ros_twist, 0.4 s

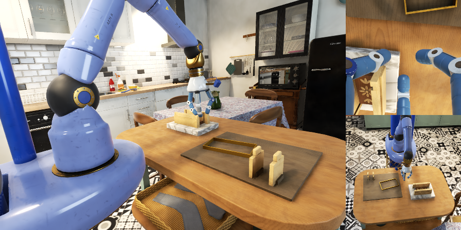R 520 -6 123, 6 -4 -100, -90 44 -7, 37, tips 0 -27 147, 23 13 146, -23 14 147. Base. Camera -56 -489 299, 64 73 -23, 74 -67 -8

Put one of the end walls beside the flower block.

twist: {linear: {x: -0.071, y: -0.202, z: 0.001}, angular: {x: 0.04, y: 0.04, z: -0.71}}
gripper: {position: 0.037}
thumb: {thumb_x: 0.000, thumb_y: 0.000, thumb_z: 0.000}
index: {index_x: 0.000, index_y: 0.000, index_z: 0.000}
middle: {middle_x: 0.000, middle_y: 0.000, middle_z: 0.000}
cmd_vel: {linear: {x: 0.000, y: 0.000}, angular: {z: 0.000}}
